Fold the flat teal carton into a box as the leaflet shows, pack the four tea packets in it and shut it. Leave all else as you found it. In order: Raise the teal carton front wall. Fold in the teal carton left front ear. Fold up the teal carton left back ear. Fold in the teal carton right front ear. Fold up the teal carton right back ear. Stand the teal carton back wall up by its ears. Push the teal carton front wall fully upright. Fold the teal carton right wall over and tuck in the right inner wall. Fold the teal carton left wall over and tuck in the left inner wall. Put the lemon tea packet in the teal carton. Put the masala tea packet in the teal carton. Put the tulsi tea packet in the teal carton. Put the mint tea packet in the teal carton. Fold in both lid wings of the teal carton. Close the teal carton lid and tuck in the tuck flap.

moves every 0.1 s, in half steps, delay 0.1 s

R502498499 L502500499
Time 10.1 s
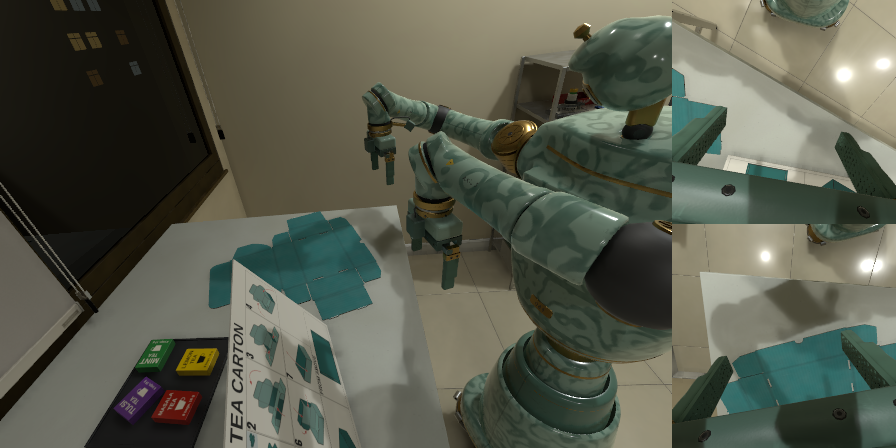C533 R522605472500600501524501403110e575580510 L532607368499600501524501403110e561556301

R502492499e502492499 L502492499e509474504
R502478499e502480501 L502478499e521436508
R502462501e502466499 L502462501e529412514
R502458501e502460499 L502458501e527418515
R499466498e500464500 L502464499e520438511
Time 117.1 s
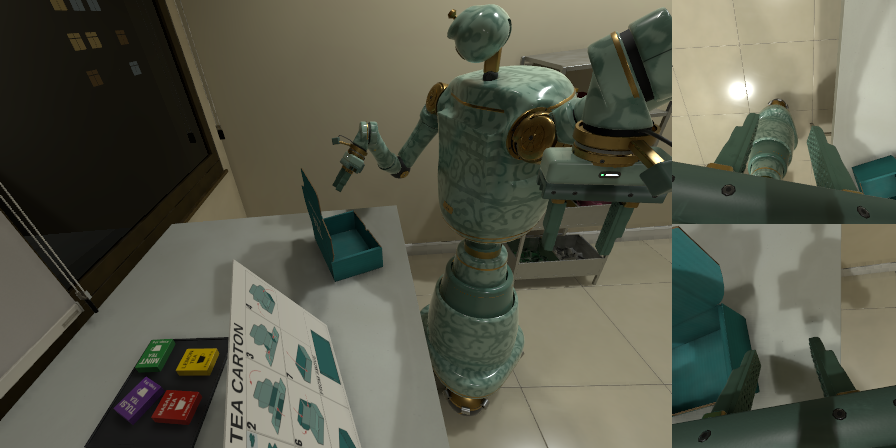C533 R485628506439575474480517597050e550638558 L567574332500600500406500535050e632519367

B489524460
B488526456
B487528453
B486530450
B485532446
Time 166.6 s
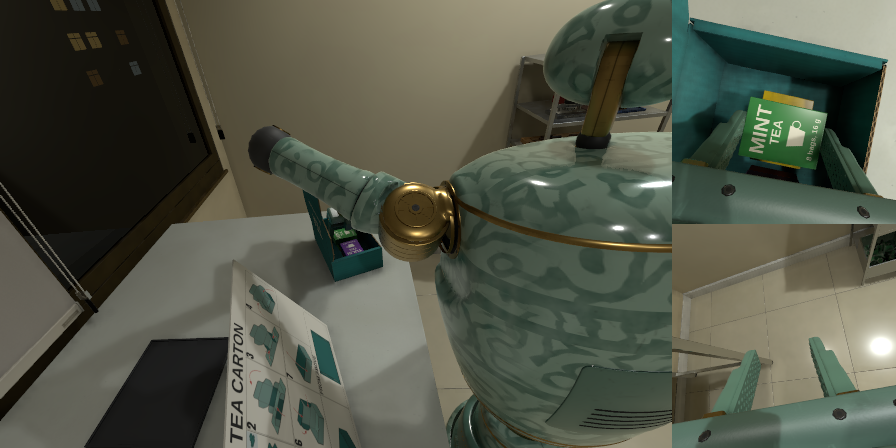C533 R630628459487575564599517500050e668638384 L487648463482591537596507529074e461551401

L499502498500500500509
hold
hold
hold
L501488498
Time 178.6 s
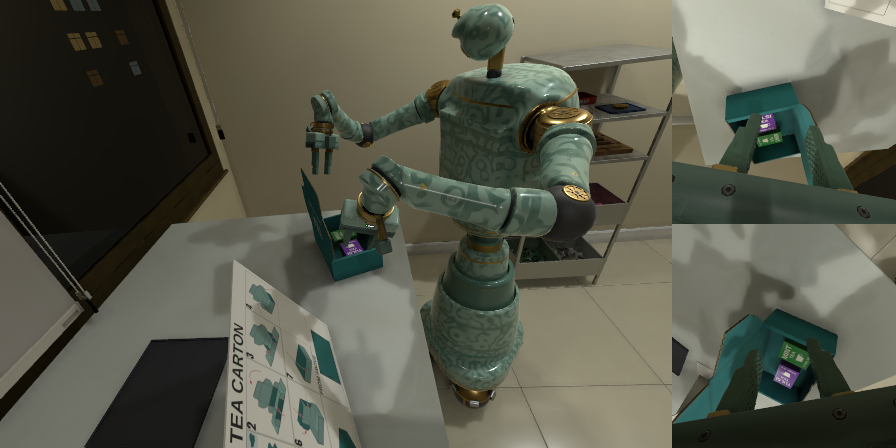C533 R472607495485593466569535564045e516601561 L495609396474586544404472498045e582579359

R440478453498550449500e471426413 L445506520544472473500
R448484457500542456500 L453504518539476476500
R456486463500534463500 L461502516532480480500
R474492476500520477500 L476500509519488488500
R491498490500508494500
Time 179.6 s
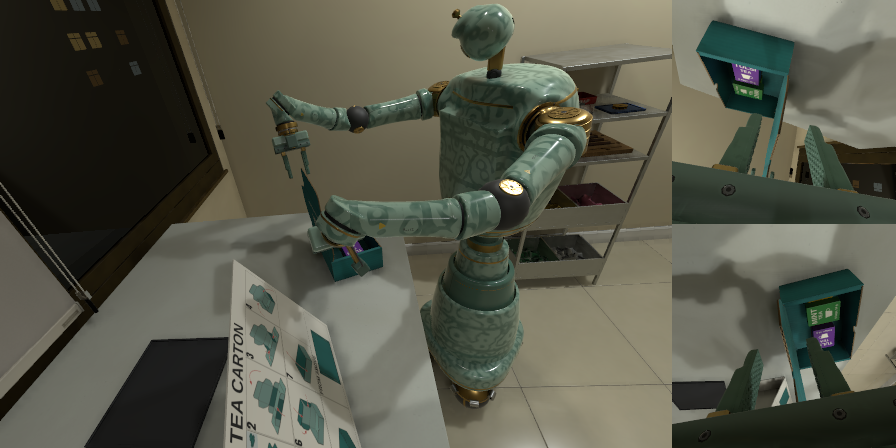C533 R457602484512593464596499528045e509578537 L482611401481571568404501472045e564580373

R508524493 L500518521
R512536490500502500500 L496528530
R509540487 L492530531
R506540486 L492530531
R506540484 L492530531
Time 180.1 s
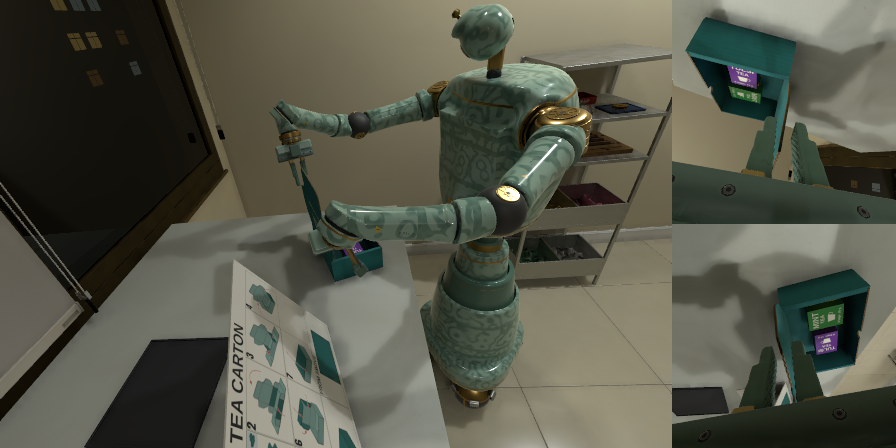C533 R459610481512593464596499528017e510584538 L481617407480571568404502471017e564584374

R507530488 L495524524
R505514494
R502502499
hold
hold
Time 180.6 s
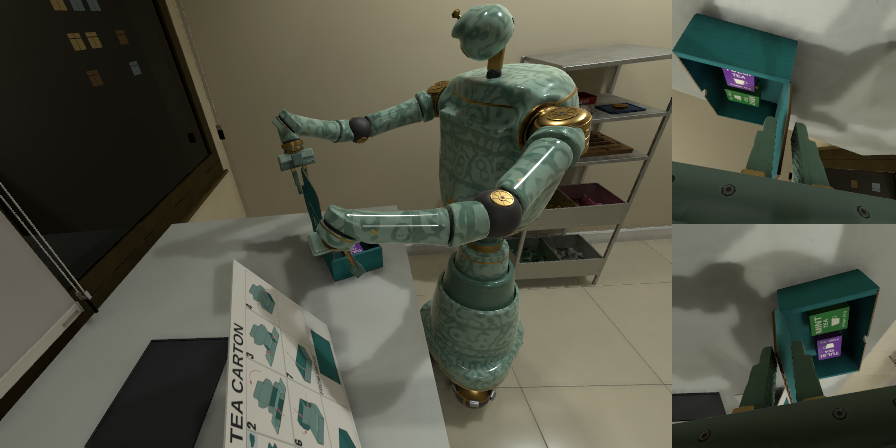C533 R460615479512593464596499528017e510588537 L480621411480570568404502471017e563586376

hold
hold
R502496501
hold
hold
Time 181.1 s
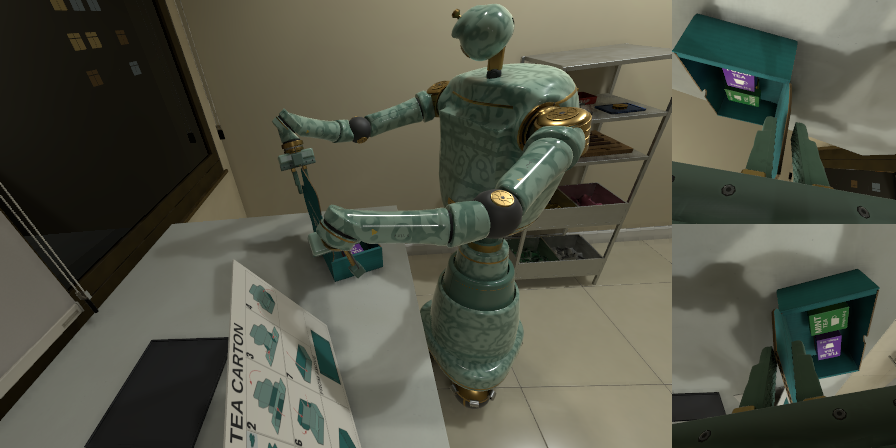C533 R460615479512593464596499528017e510588537 L480621411480570568404502471017e563586376

hold
R502498499500500500494 L500500500500500500494
hold
R502498499500500500497
L502498501500500500497
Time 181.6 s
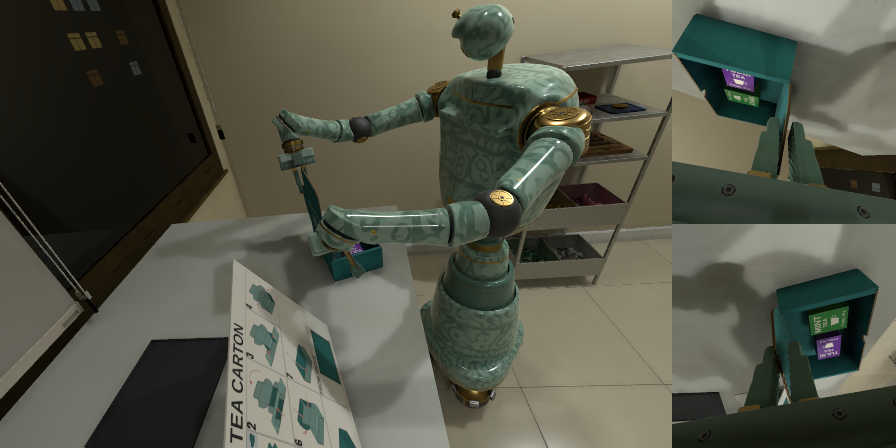C533 R460615479512593464596499528007e510588537 L480621411480570568404502471011e563586376

R501500502500500500497
L502498499500500500497
hold
hold
R507500502500514500500 L505500503500486500500
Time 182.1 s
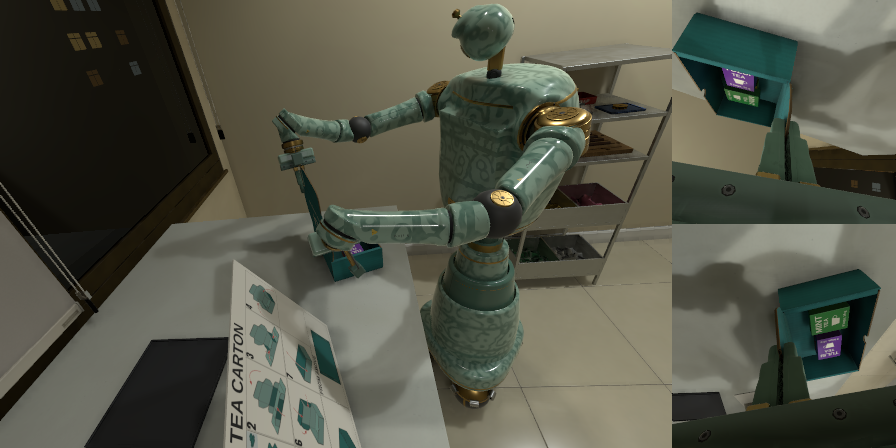C533 R460615479512593464596499528002e510588537 L480621411480570568404501471002e563586376

R513500502500538500500 L514500506500460500500
R521500502500556500500 L522500510498442499504
R523500502500562500500 L525502514498438499500
R522500498502562499500e509524537 L521502517499438498500
R522500496502562499500e505516526 L520502519499438498500
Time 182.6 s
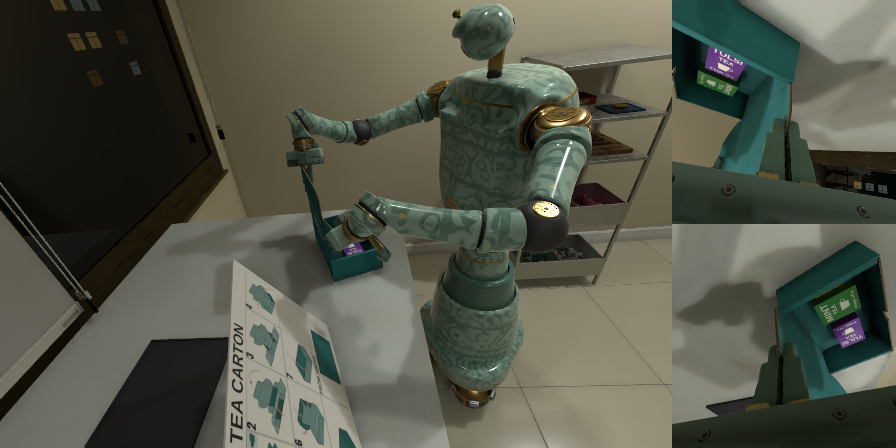C533 R464615480496593463599500488002e511593546 L483620413454571554424500435002e577588364

R521500494501564498500e504508520 L517502522499438496500
R521500492499564498500 L515504523499438496500e501492498
R520500490500562500500 L512504526498440499500
R519502488499562502500 L510506526497440503500
R521502486497562505500 L508506529497440505500
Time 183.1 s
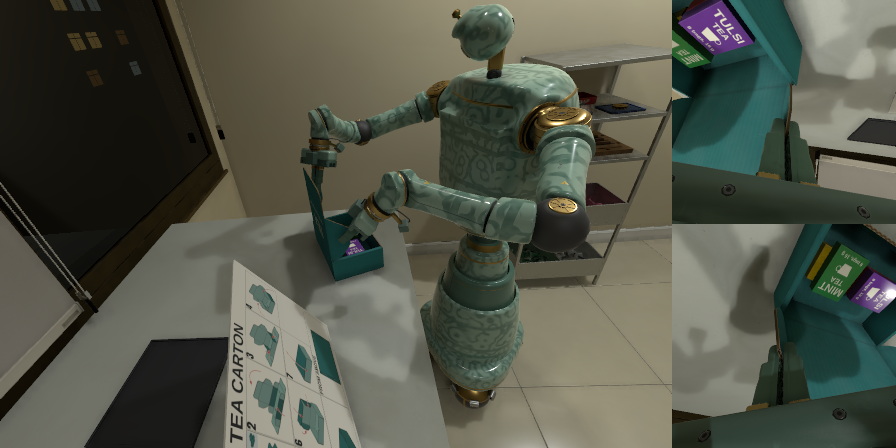C533 R469615478475593471577500436002e512595552 L487620418432570520472500404002e582585360

R520504484497562505500 L506506529498440507500
R520504484495560506500e496490478 L503508530500440506500
R518504482493560506500e496490472 L501508531500442508500
R519508486491546511500e499500482 L503510526498456515500
R524514495490522522500 L510516520495480524500
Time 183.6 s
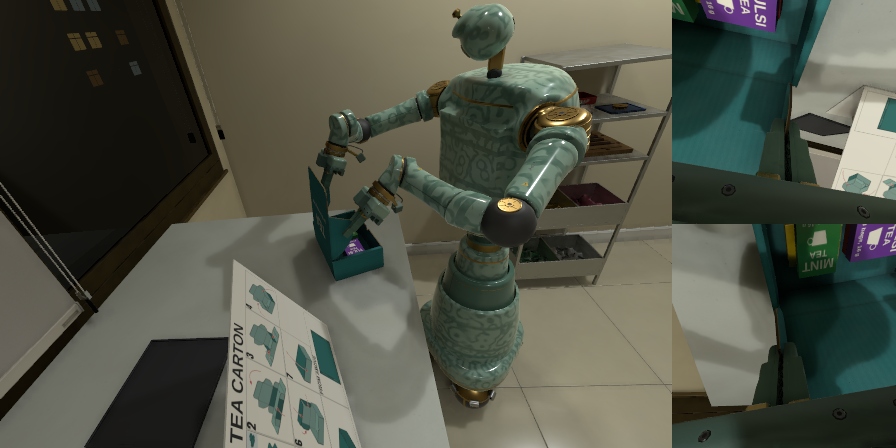C533 R474616474456589487530501405002e511593548 L489621424426564479528501404002e568589372

R530518502490504530500 L517520514490496530500
R530520504489498532500 L520522511488502531500
R528522504489496532500 L517524510488504531500
R526524505489496532500 L515526510489504532500
R524526503489498534500 L515528508487502533500e513536509
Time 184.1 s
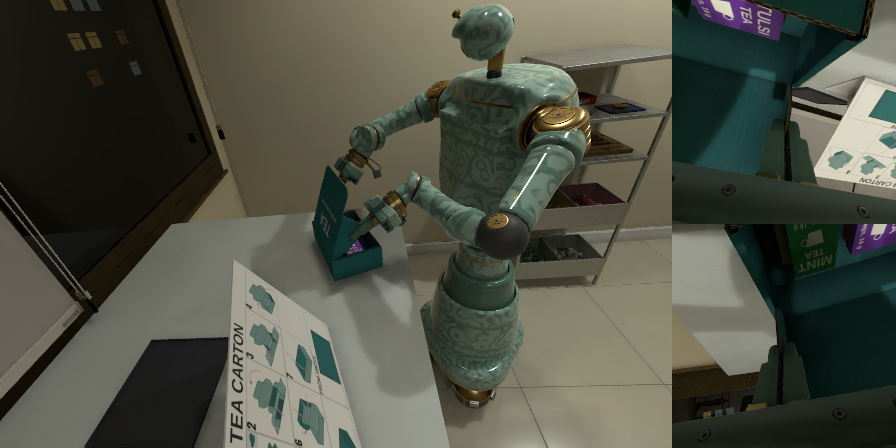C533 R480621476432571482524499403002e515601554 L493626427412537471533503405002e569600375

R523528502489498534500 L513530509487502533500e508534514
R519520501493496525500 L510524507490502524500e506526513
R512510499498496513500 L506514507495502510500
hold
hold
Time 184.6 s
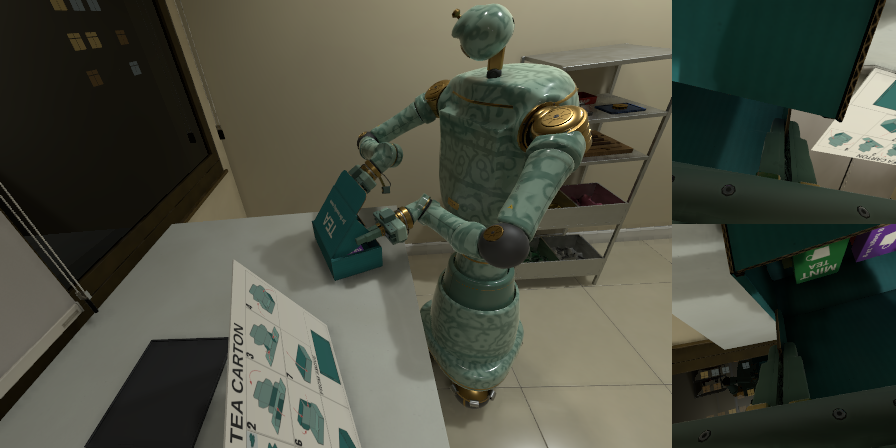C533 R484626477418552478525498403002e520610560 L496630428406514469532504405002e571608377

hold
R500498494502496499540
R500498494502496499540
R499498496500498500540
R500500500500500500523
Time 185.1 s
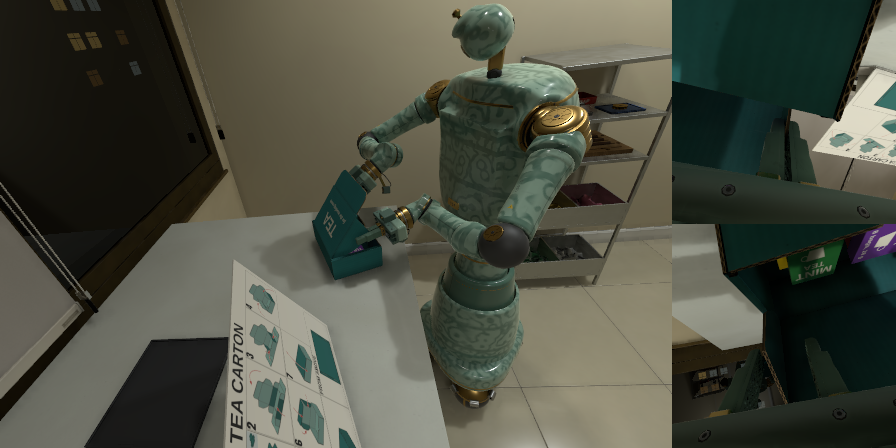C533 R484625476418553477526498403042e520609559 L496630428406515470531504405002e571608378

hold
hold
R517486510502498499500
R552464529504494499500
R553454547514480490500
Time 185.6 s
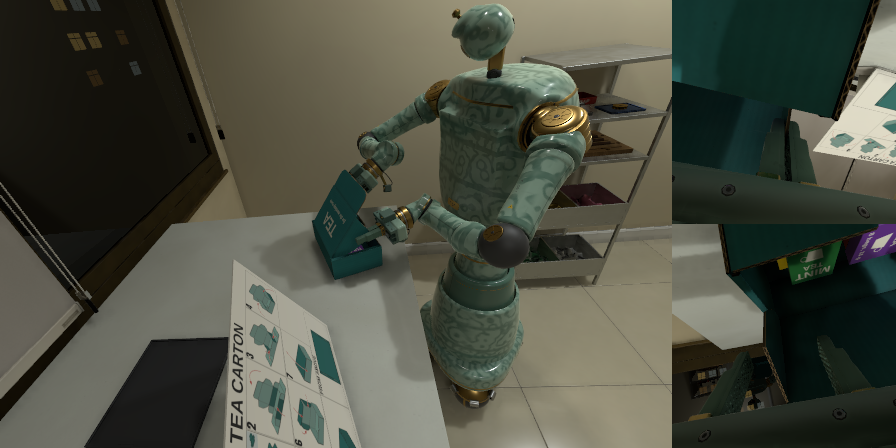C533 R487624478419553477527498404066e520610560 L496630428406515470531504405002e571607377

R522460560530460475500
R490466565542446465500
R479466564547440461500
R475458545546436466500
R473446514543432475500
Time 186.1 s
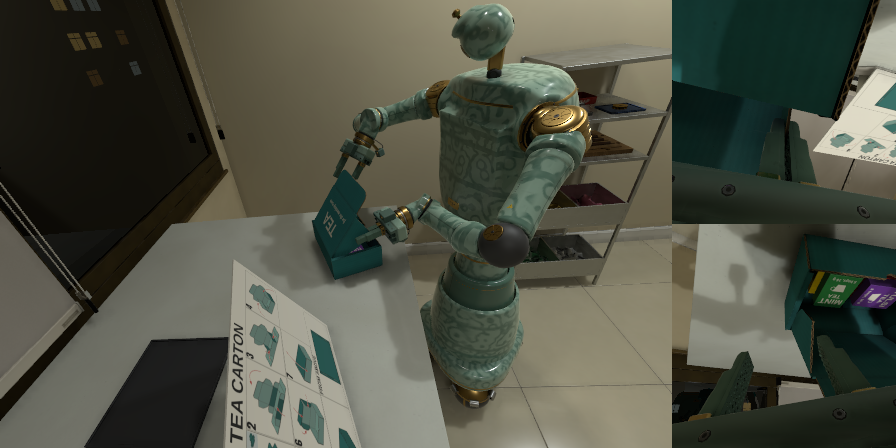C533 R490614493447579470564514424066e519594577 L496630428406515470531503405002e571607377

R471438492541430482500
R469436480542428486500
R472438469540426488500
R474444453539428491500e468442397
R479458433534438496500e476452382
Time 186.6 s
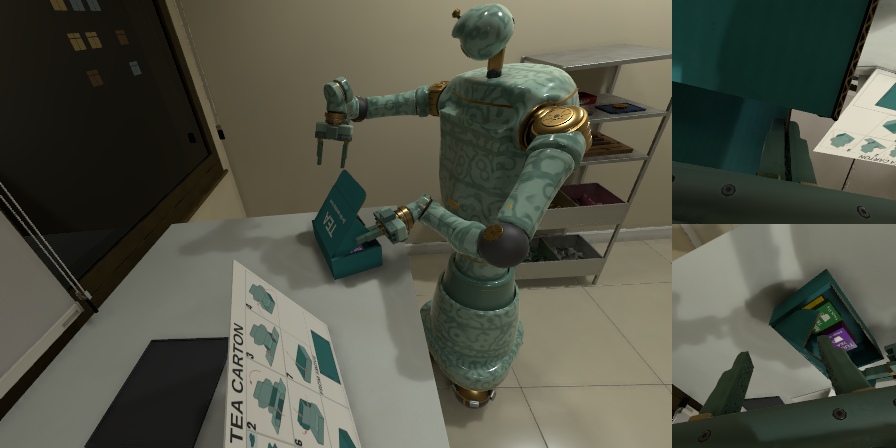C533 R482598489478595479597519485066e512577566 L496630428406515470531503405002e571607377

R486482410527452500500e486466373
R498498394522464504500e498480371
R508506390516472506500
R523510391511482503500
R541516398505492503500
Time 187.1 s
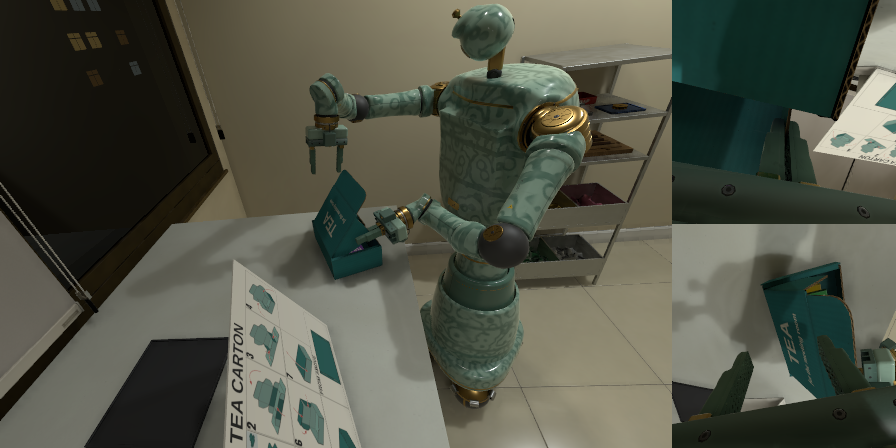C533 R480595464484599494595517527066e509568534 L496630428406515470531503405002e571608378

R544514423
R524508462
R505504490
R500502500
hold
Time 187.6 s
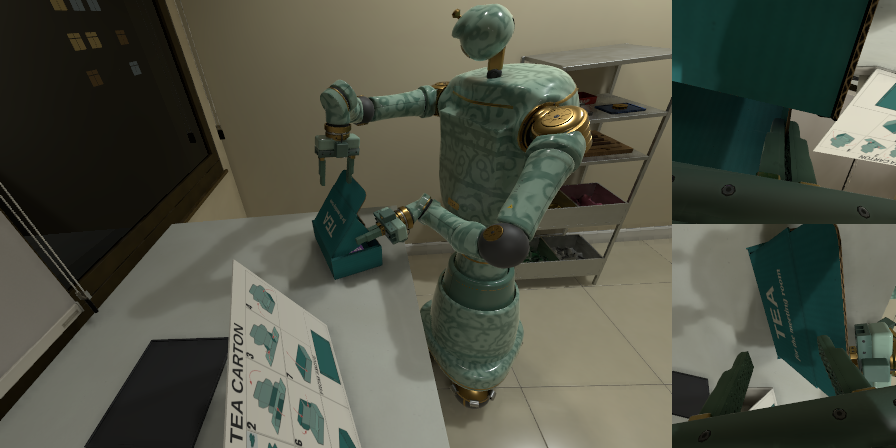C533 R486597451483598495594517529066e512567520 L496630428406515470531503405002e571607377

hold
R512512511
R525524522
R531536522501500498500
R531542514502500493500e495528518
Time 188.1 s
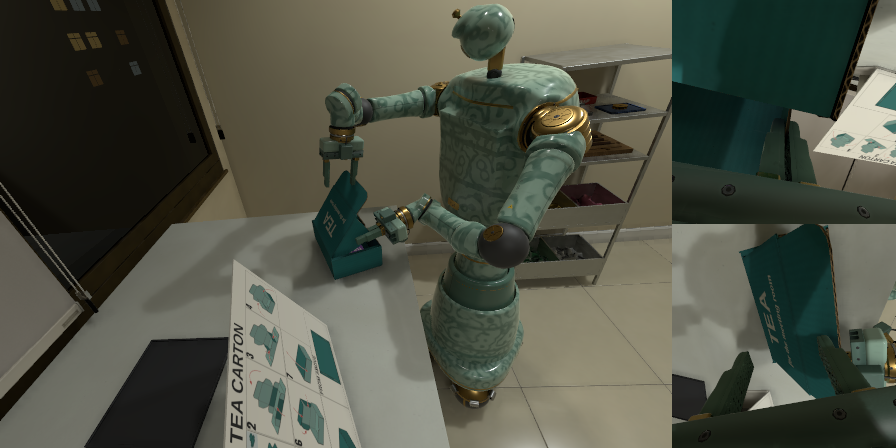C533 R490600454483598495594518528065e511569523 L496630428406515470531503405002e571607377

R524550510504500491500e498538507
R514554506504500491500
R505556503505500488500
R496556501506500486500
R486554496506498484500
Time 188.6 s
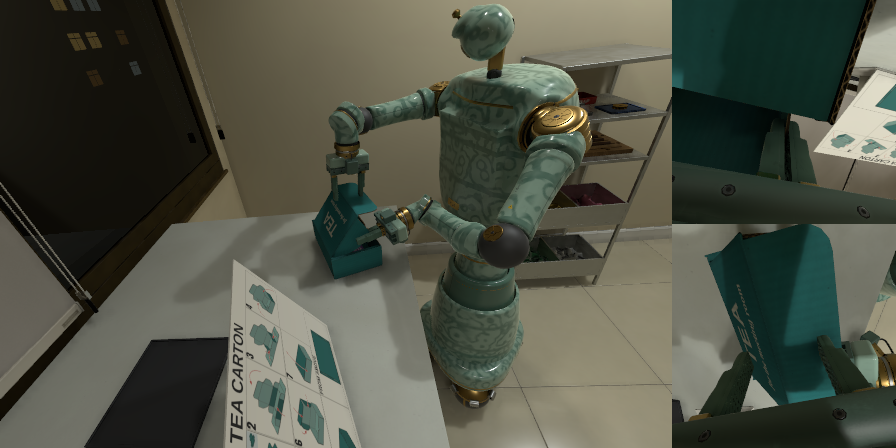C533 R494611455491600497595510528066e511577525 L496631429406515470530503405002e571608377

R477552494505500482500
R471546492505500482500
R469540492506500484500
R479524493
R491512496
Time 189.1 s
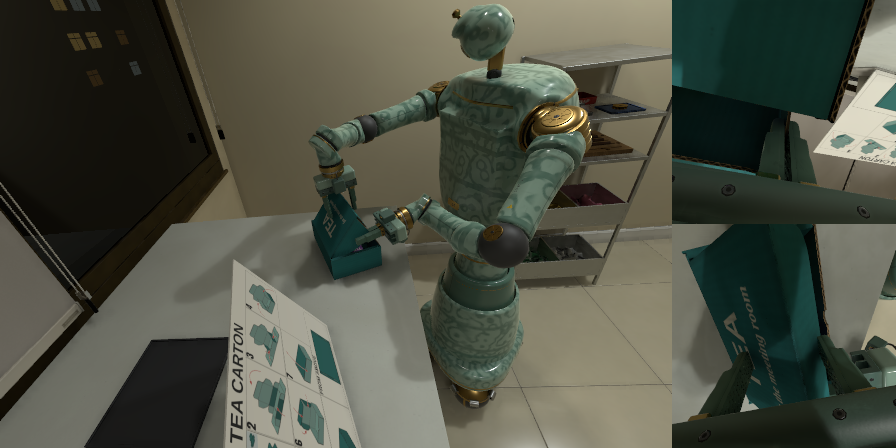C533 R488623454509600502595491528066e514582517 L496631428406516470531503405002e571607377

R498504501501500502500
hold
hold
L502500499500500500514
hold
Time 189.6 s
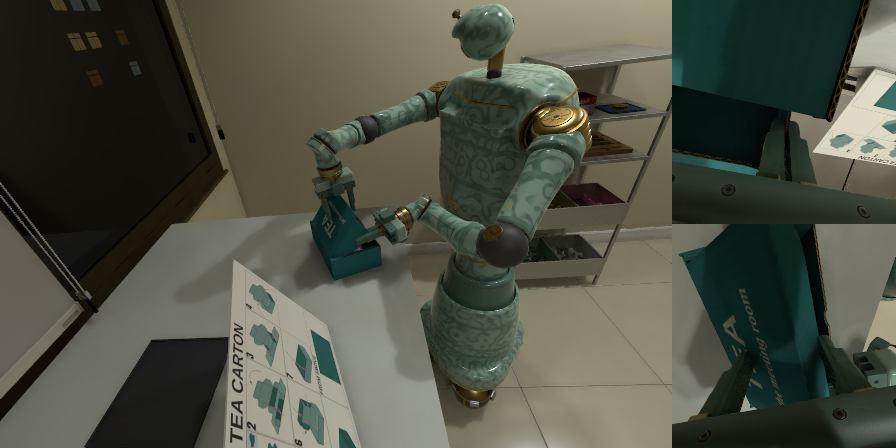C533 R487624453509600503595491529066e514582515 L496631428406516469531502405002e571608378

hold
hold
L503498503
L522496510500498500500
L545492518
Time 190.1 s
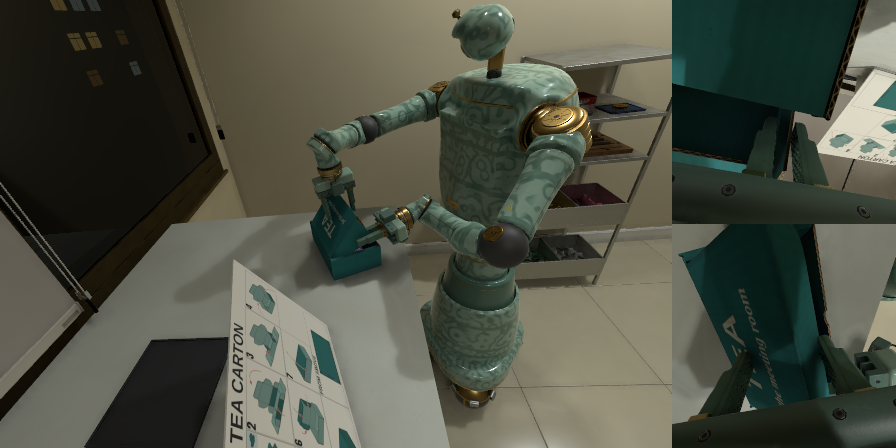C533 R487624453509600503595491529066e514582516 L497631428406516469532502405016e571608378

L557490523500498500500e517530510
R500504500499500502500 L555488517501496502500e517530510
R505512503496500516500 L542494494501490502500e522528504
R512524505491500528500 L532498468500486500500e527522494
R514530506487500535500 L526498455498484501500e532514487
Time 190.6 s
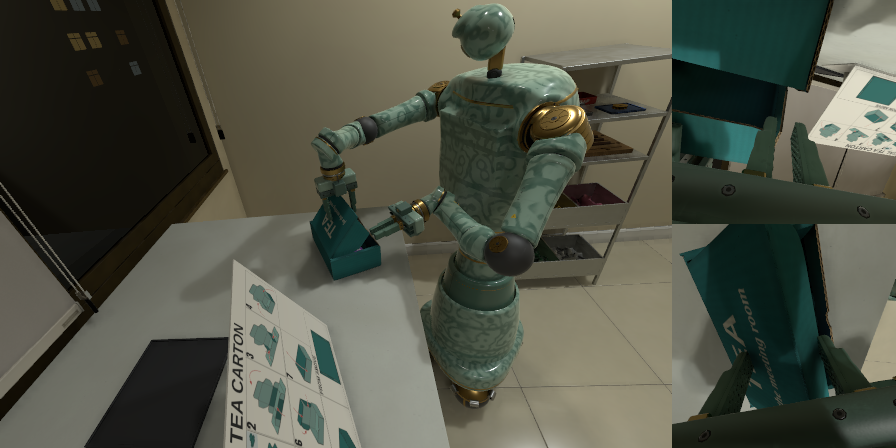C533 R488625454501600501596498529066e514583517 L509629430408516464537503407016e576615379

R516532506487500535500 L526500453498482501500e533514486
R514534506489500534500 L526500453500482500500e532514487
R512536505489500534500 L528500452500482500500e533512486
R509536504487502535500 L528500452500484500500e536512487
R507532504488500531500 L525498455500484500500e536514489
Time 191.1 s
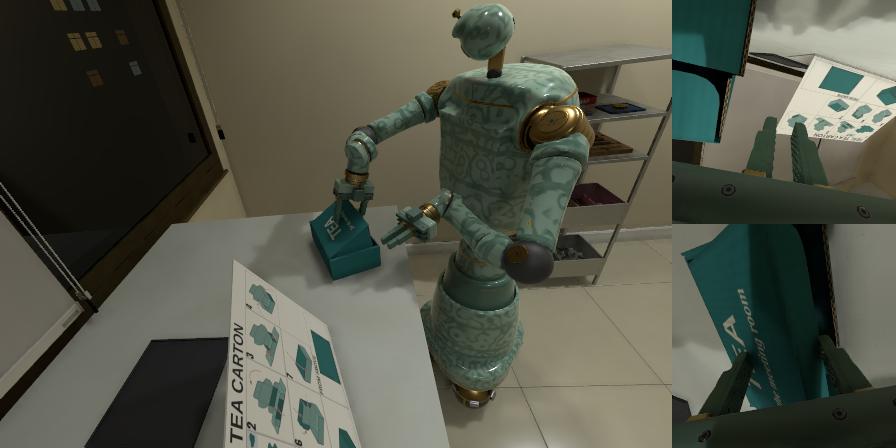C533 R492633455469595490590533527067e513595530 L516629417414516451550503414016e584618375

R507522504498498509500 L514500471e524512495
R507512504506498486500 L505500490e508506500
R507506504511498472500 Le501502502
R507506504511498468500
R505504503511498468500 L500498500
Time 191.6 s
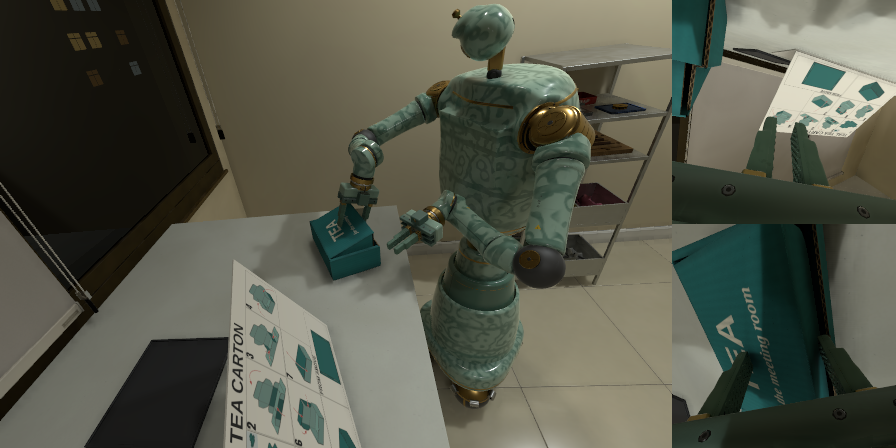C533 R494636456471595491591530529067e514598532 L519629412417516446555503416016e589620374

R505504503510500470500
R504504501507500481500
R502504501504500491500
hold
hold
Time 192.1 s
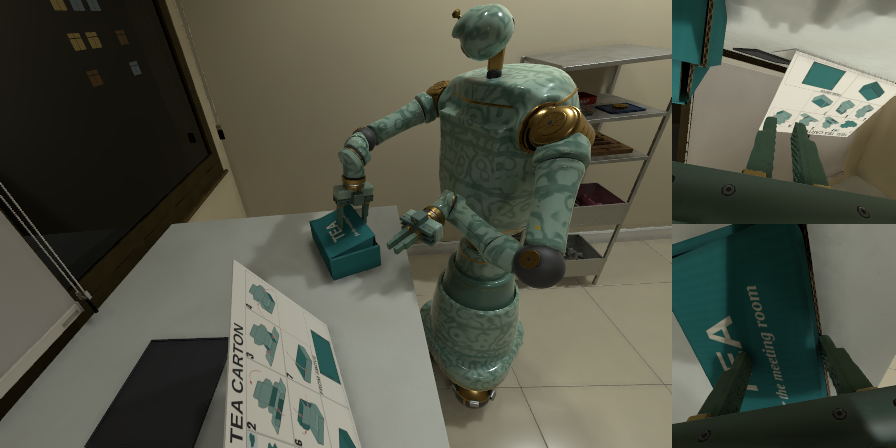C533 R494636456487599495594514530067e513595528 L519629412417516446555503416016e589620374

R516494506504500491525
R532486509507500481500
R541480513509500474500
R541482513509500474500e496482495
R528496509507500479500
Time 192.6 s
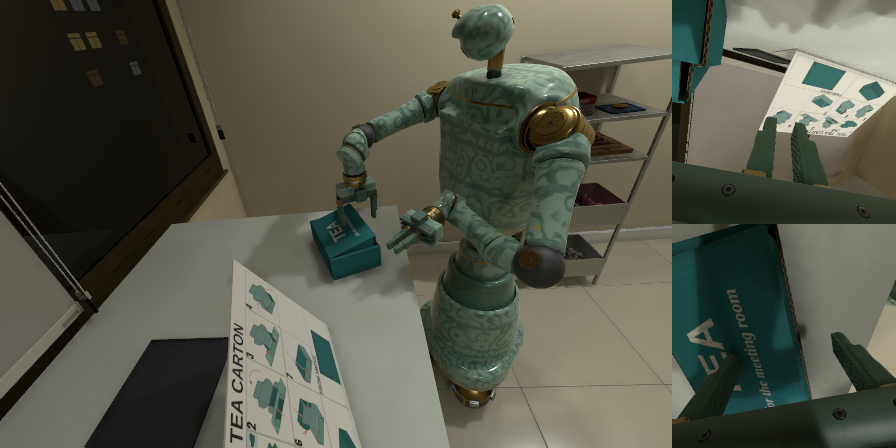C533 R501634458500600500595500531092e513592528 L519629412417516446555503416016e589620374

R514512504505500488500
R507520502504500493500
R504524501502500493500
R502522501502500493500
R502518501502500493500
